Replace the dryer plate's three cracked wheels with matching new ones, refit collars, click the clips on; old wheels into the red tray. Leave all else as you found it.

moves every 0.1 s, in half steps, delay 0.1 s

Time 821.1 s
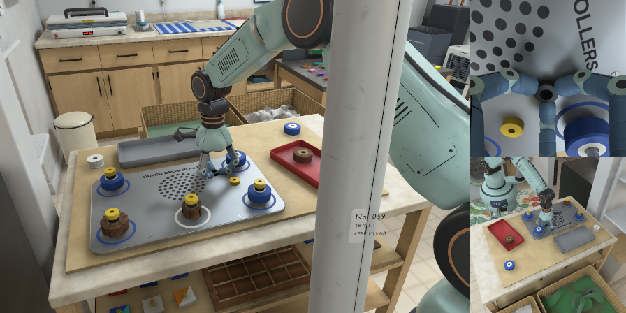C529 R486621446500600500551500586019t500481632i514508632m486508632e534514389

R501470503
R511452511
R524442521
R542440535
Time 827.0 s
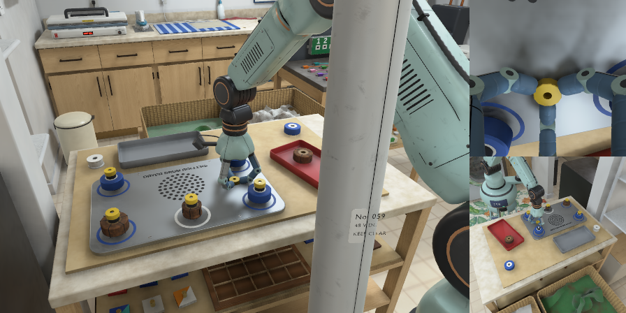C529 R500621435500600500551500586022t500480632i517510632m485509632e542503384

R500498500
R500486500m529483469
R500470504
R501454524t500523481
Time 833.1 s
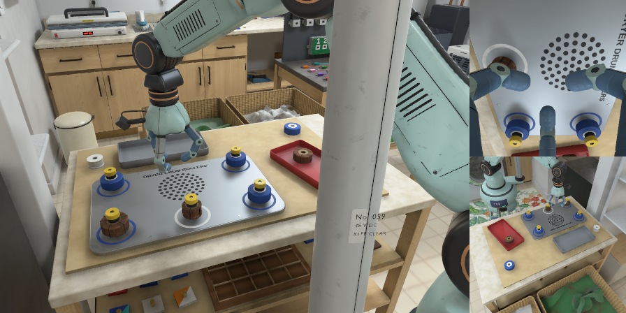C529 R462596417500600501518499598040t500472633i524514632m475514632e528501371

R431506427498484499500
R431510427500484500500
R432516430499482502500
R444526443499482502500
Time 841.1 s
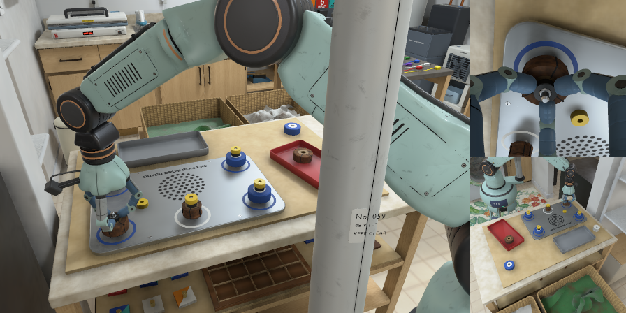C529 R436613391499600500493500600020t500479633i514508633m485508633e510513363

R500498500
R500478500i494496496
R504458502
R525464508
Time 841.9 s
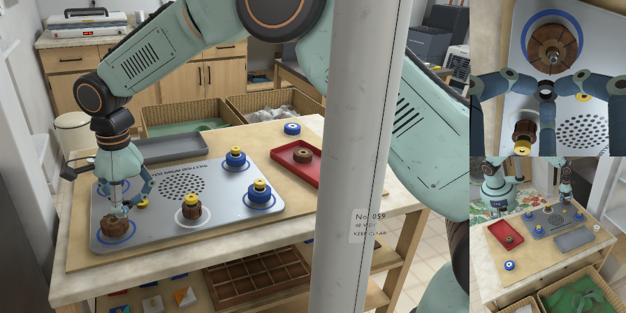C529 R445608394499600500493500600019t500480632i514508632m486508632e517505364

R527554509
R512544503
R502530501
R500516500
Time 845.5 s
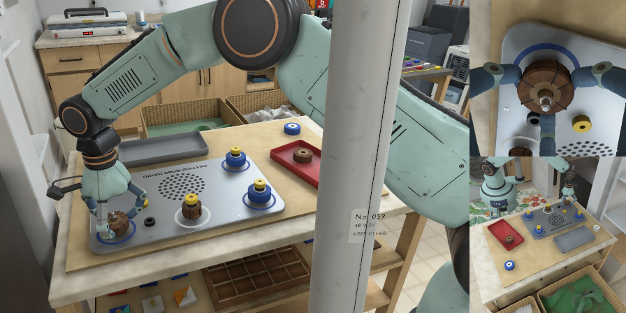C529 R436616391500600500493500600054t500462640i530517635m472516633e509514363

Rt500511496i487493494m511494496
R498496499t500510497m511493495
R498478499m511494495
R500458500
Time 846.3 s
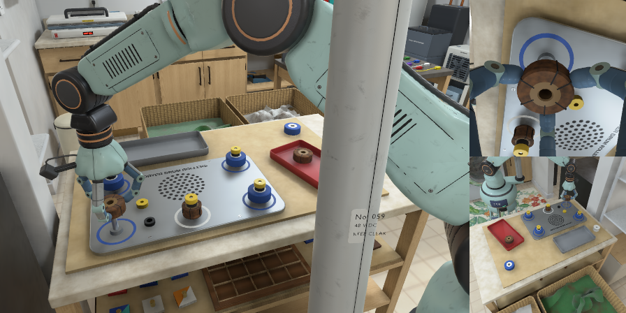C529 R437603391499600500494500600050t500464639i528516634m473515633e512509362

R568452535498528499500
R583464544500528500500
R592472550500528500500
R594480551500526500500
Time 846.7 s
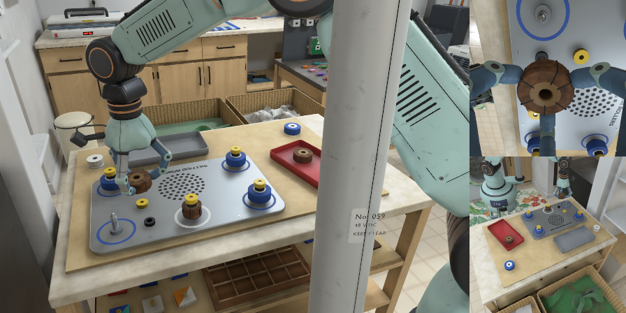C529 R452593399499600500515500599050t500464639i528516634m473515633e523499363

R596486550501524498500
R596490550501524498500
R593494548499524497500
R594494551498524499500
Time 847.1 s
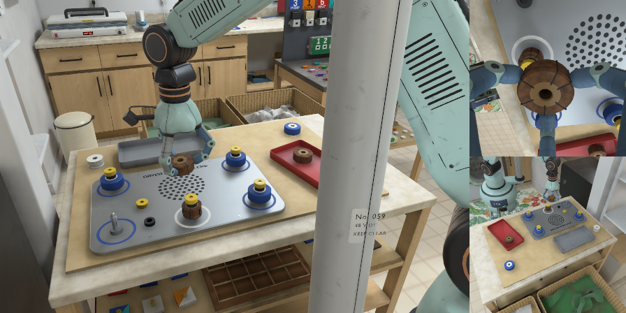C529 R474591410499600500534500594050t500464639i528516634m473515633e537491365

R594496551500524500500
R595500552501524498500
R594502551501522498500
R594504551501522498500
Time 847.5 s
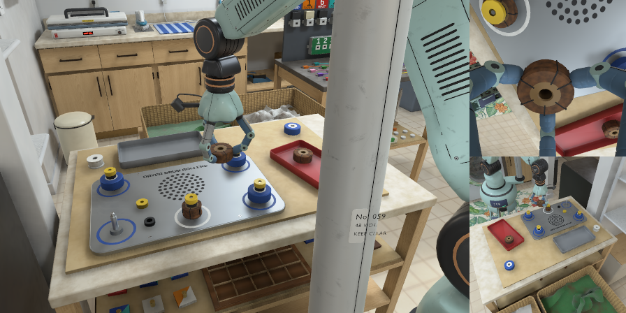C529 R495590422499600500550501586050t500464639i528516634m473515633e548487367

R594506549501524498500
R595508552501524498500
R594510551501522498500
R594512549501524498500
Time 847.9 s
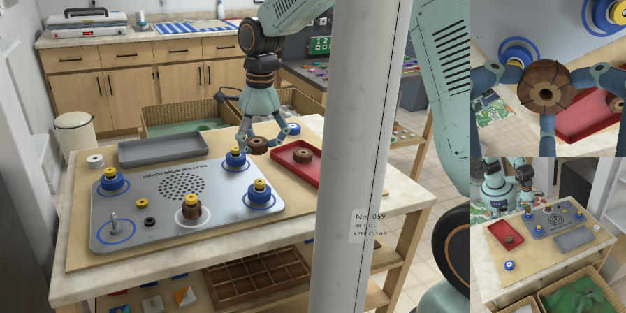C529 R516592433500600500565501576050t500464639i528516634m473515633e556486369

R594516549500524500500i489494497m511494495
R592520550500524500500
R590524549501524498500
R592530550501526498500
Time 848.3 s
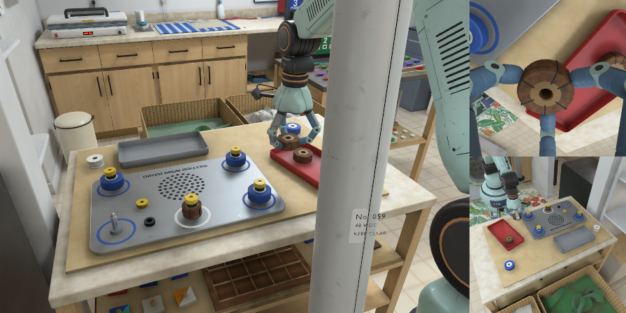C529 R537596444499600499578501563050t500464639i528516635m473515633e562488374

R587536546501526498500
R582546542501528498500
R560554532503526499500
R537556520503520499500
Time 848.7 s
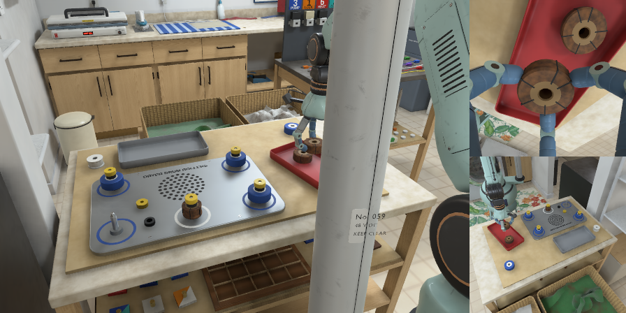C529 R555605454499600500589501545050t500464639i528516636m473515633e568493382

R516538509501510498500
R504518502
R500506500
hold
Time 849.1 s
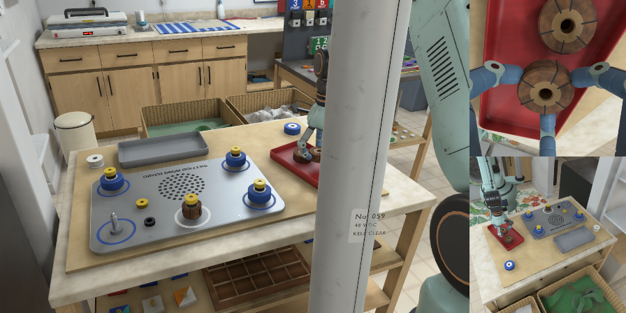C529 R558612456500600500592500539050t500464639i528516636m473515633e569497387

hold
R503508499500502500500
R505516498
R503524497
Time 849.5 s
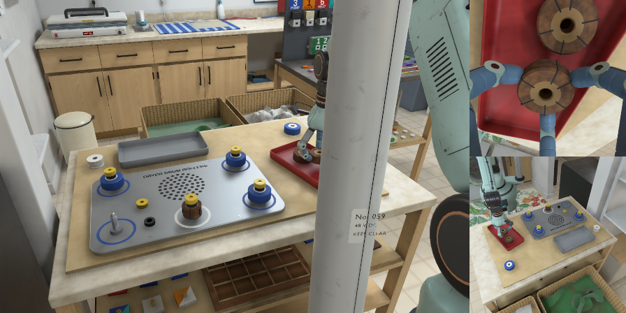C529 R559614455500600500592500539050t500464639i528516636m473515633e569497388

R501526498
R500524500
R500516500
R500508500
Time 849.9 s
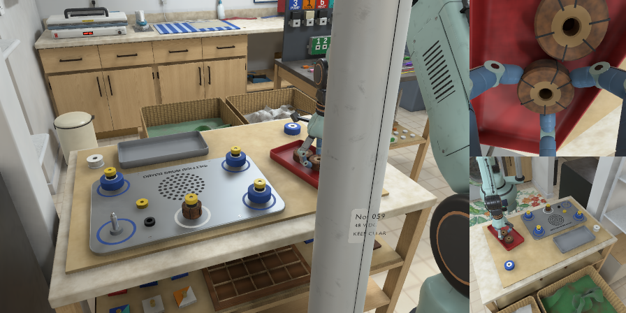C529 R559619455500600500592500539050t500464639i528516636m473515633e569500390

hold
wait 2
R500500500t500506498i494497498m506497498
R500502500t500501500i499500500m501500500
Rt500497503i502501503m498501500
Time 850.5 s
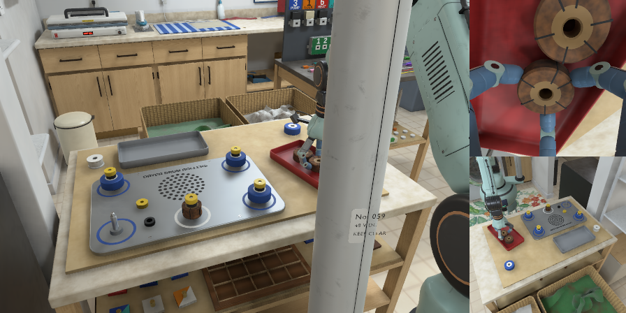C529 R559620455500600500592500539051t500464640i529516636m473516634e569500390

Rt500495505i503502505m496502502
Rt500493507i509505511m489506513
R500496500t500491505i511506508m485508513
R500474500t500494502m490506508
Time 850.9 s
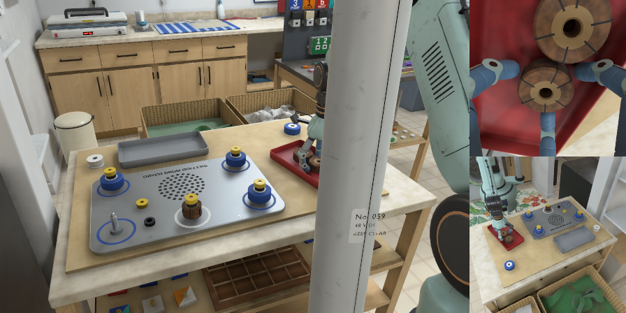C529 R559620455500600500592500539068t500458646i536521645m464521643e569500390

R499452506502498501500m497502502
R494446534508494501500
R490454565513490499500
R485468587513488499500
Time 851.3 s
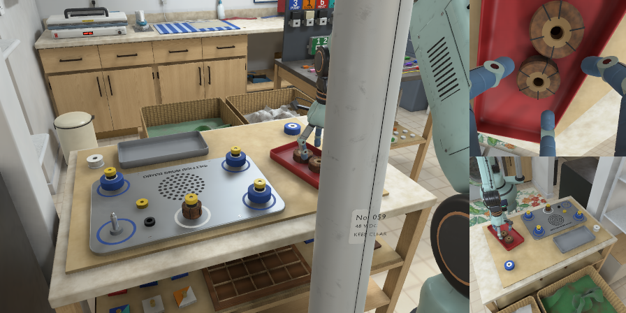C529 R558610460500600504591499541080t500453647i541524647m458524647e569497387

R483478601515488500500
R481486605515490500500
R481490605515490500500
R482494608517490501500
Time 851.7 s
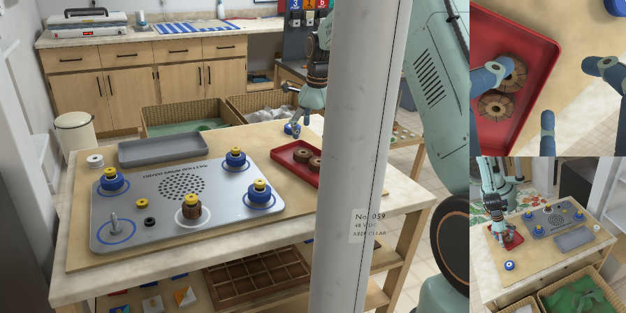C529 R555605483499599514587494549080t500453647i541524647m458524647e567505394

R482498610517488501500
R482502608515488500500
R481508605517488501500
R485522591519488502500
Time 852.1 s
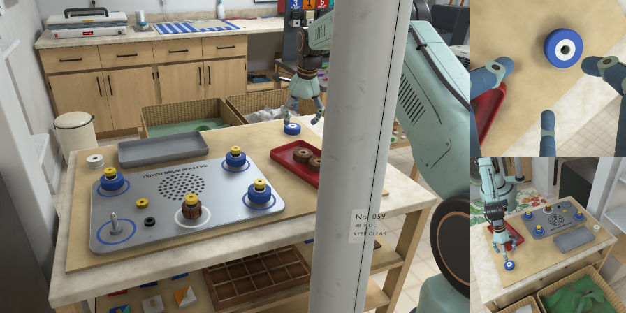C529 R551604507497597525583488555080t500453647i541524647m458524647e565522406

R488530573517490501500
R492528544511494500500
R497522516
R499512502
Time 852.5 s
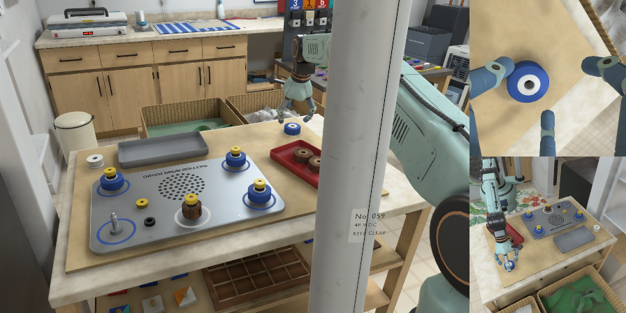C529 R548610520495594533579483559080t500453647i541524647m458524647e564542413

R500504500502500501500
hold
hold
R500512500
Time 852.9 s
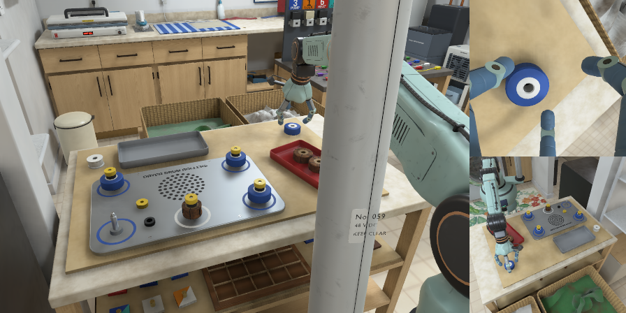C529 R548611520495594534579483559080t500453647i541524647m458524647e564543413

R498522499
R498524499
R500520500
R500516500
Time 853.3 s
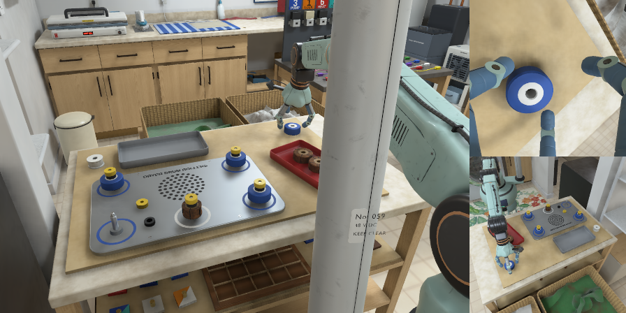C529 R548615520495594534579483559080t500453647i541524647m458524647e564544413

R500512500
hold
hold
hold
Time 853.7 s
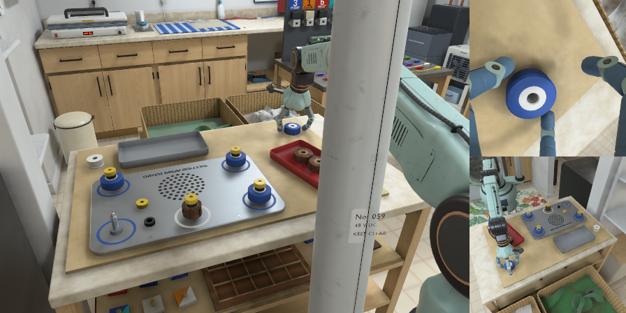C529 R548617520495594534579483559080t500453647i541524647m458524647e564545413

R500502500t500509494i490494490m510494491
R500504500t500512489
Rt500512489i488493488m512493488
Rt500511493i497499500m503498500
Rt500510500i494497501m509493500
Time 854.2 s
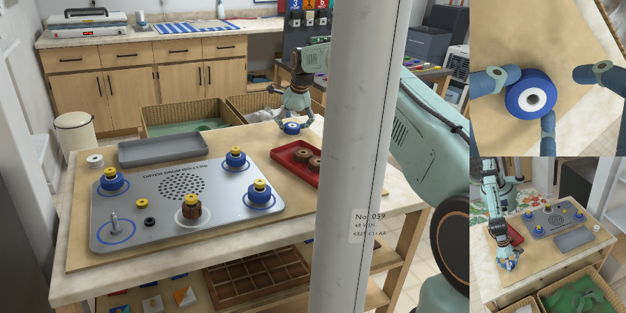C529 R548617520495594534579483559058t500462638i530517636m467520638e564545413

Rt500509502i489494499m515488497
Rt500508501i487492495m520485492
Rt500511497i490494494m518485490
Rt500517490i493496490m515484485
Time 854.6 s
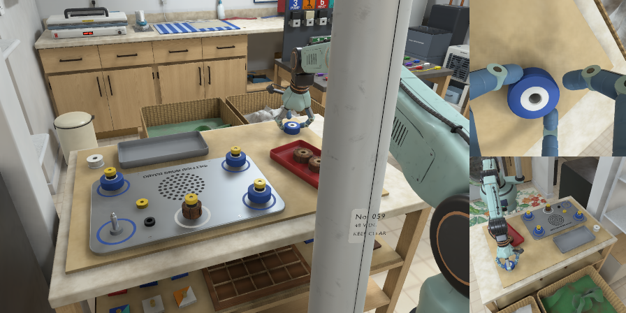C529 R548617520495594534579483559048t500463641i520511635m472521639e564545413

Rt500519486m511483487
Rt500517488i499500496m508481489
R500496500
R500480500t500514494i502501501m510479491
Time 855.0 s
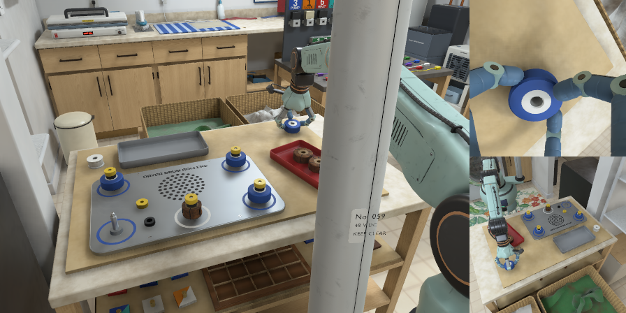C529 R548617520495594534579483559041t500465636i513508626m474524635e564545413

R497462497500498500500
R479458478498492499500t500515494i501501500m509480492
R459458454496484498500t500515494m508480492
R442466436497482497500i501500501
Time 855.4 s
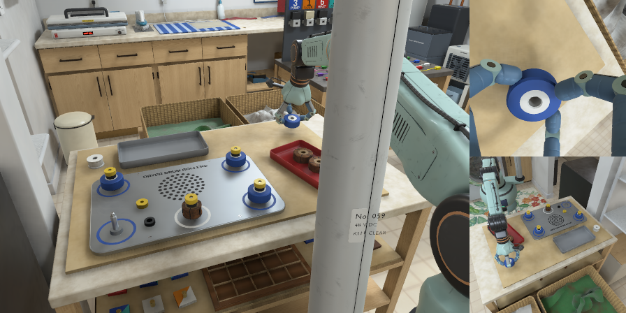C529 R546611518494594533577483561043t500463636i514508626m474522634e563539412

R433472423496482498500
R430478420496484498500
R429480422496486498500i499501500m510480492
R427482421496486498500
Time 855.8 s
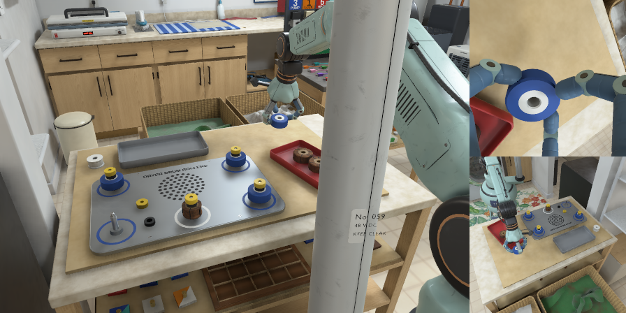C529 R532605502492595531568483571044t500463637i515508627m471521635e558519403

R428484419496484498500
R428486419496486498500i501499500m510481492
R429488422497486501500
R429488422497486501500
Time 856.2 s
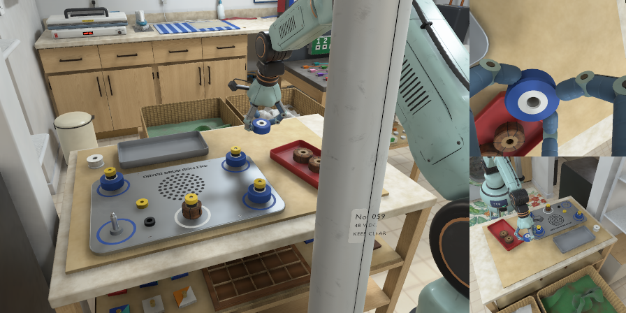C529 R516601484490595528560483578044t500462637i514509627m471520635e553507393

R425488420496486498500
R426490418496486498500
R428490419496488498500
R425490420496488498500
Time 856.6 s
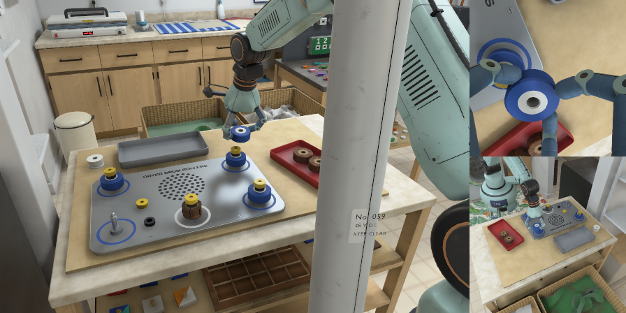C529 R500599466487596526551484585045t500462637i515508627m470520635e548500384

R425492420496486498500
R429492422498486499500
R428494419497486501500
R427494421496486500500
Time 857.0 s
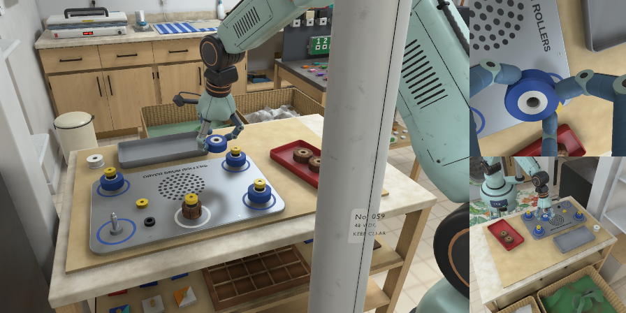C529 R483597448486596523542485589045t500462637i515508627m470520635e543496377

R427494421496486498500
R425496420496486498500
R429496422498486499500
R428496419498486499500
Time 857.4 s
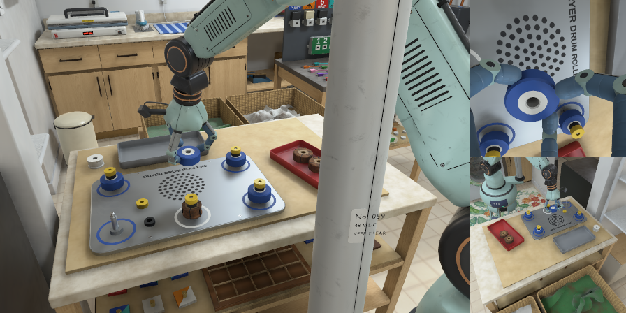C529 R467596431485597519532486594045t500462637i515508627m470520635e537495371

R428498419496486498500
R427502421496486498500
R427504421496484498500
R427506421496484498500
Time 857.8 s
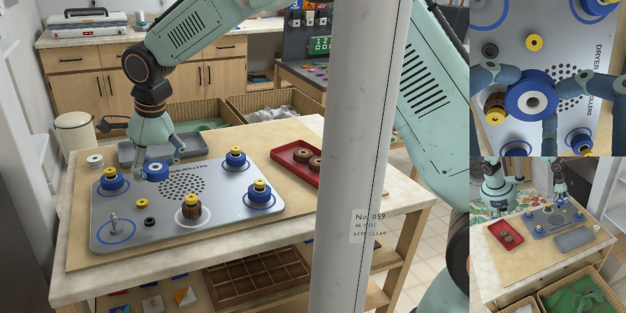C529 R450596412484597516522487597045t500462637i515508627m470520635e529496365

R430508425497484501500
R441516436497482501500
R456524451496482498500
R476524475
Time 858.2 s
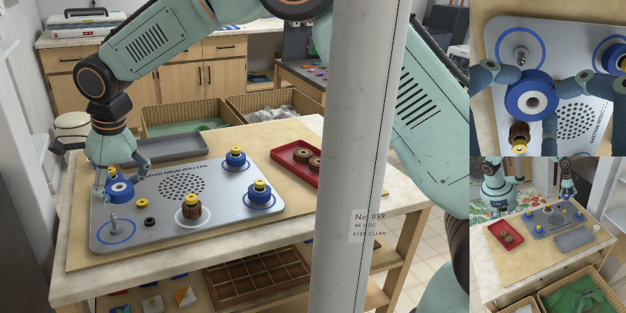C529 R435598396483598513509489599045t500462637i515508627m470520635e520500360

R492518492499496502500
R500508500499498502500
hold
hold
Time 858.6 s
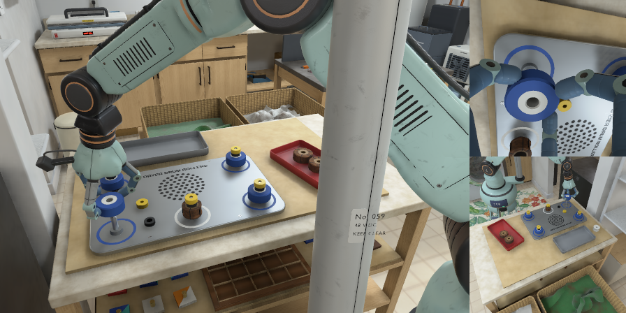C529 R432602393483598511504490599045t500462637i515508627m470520635e517503360

R500502500
R500504500498500495500
R500508500495500491500
R499510502t500516493m510482493
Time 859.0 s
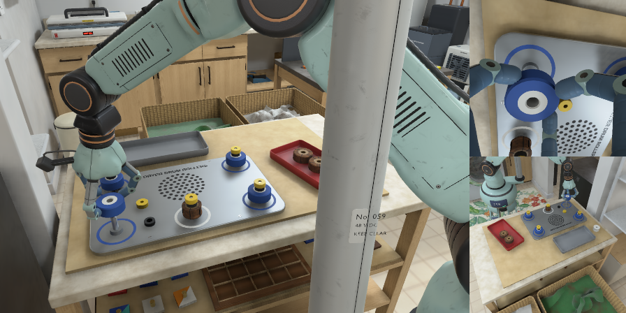C529 R432603392485599509503491600045t500462637i515508627m470520635e516504360

R499508502
R500506500
R501506498
R500506500
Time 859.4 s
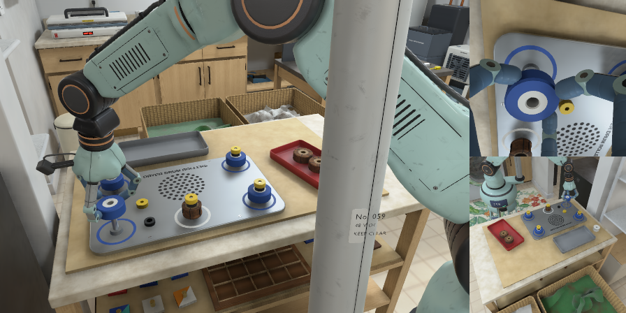C529 R432604393487599508503492600045t500463637i515508627m470520635e514506361

R500506500
R500508500
R500510500
R500510500
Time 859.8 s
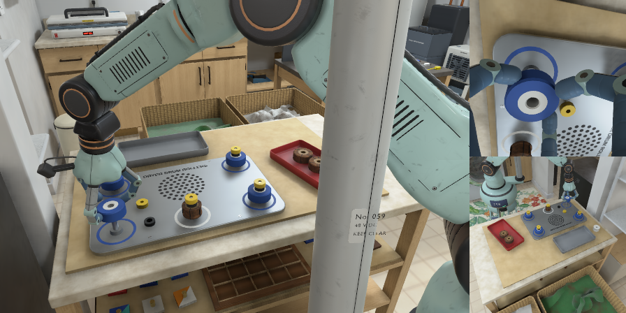C529 R432606393487599508503492600045t500463637i515508627m470520635e514506361

R500510500
R502508501
R502508501
R500510500
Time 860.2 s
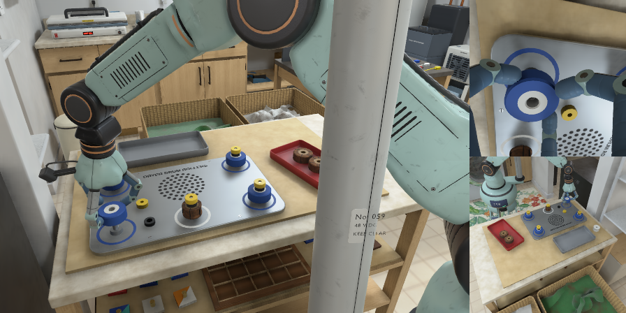C529 R432608393487599508503492600045t500462637i515508627m470520635e513507361

R500510500
R500510500
R500510500
R500510500
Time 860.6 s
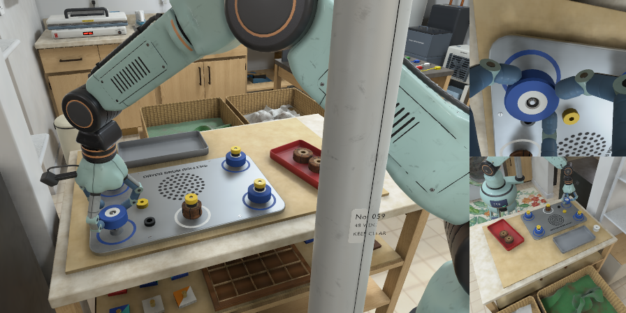C529 R432611393487599508503492600045t500463637i515508627m470520635e513508361

R500510500
R500510500
R500508500
R500508500
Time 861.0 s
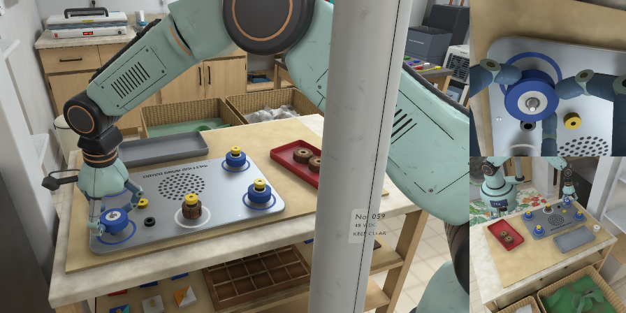C529 R432613393487599508503492600045t500463637i515508627m470520635e512509362

R500508500
R500510500
R500508500
R500506500
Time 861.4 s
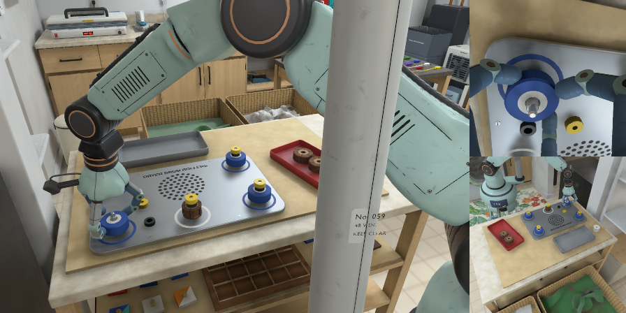C529 R432615393487599508503492600045t500463637i515508627m470520635e511510362

hold
hold
R500500500t500508497m507493497
R500498500t500500501m501500500
Rt500497503i502501500m498501503
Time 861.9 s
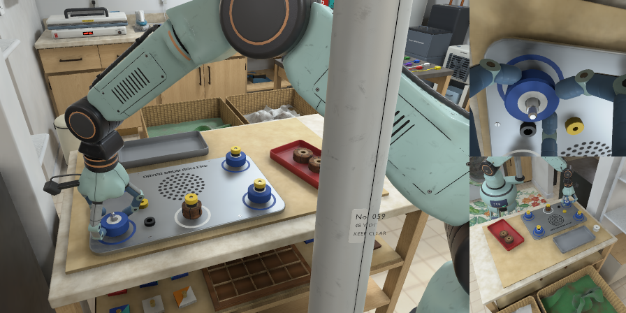C529 R432615393487599508503492600045t500463636i515508627m470520635e511510362

Rt500495505i504502501m496501506
Rt500492508i512507511m490503512
R500498500t500496506i514508514m493502509
R500488500t500501502i515509513m499499502
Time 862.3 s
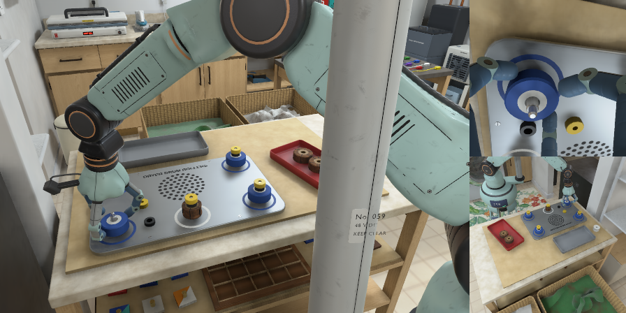C529 R432615393487599508503492600057t500456642i520511630m464523642e511510362

R500476500i510506507m503497498
R500464500t500503499i506504504
R500460500
R500476500
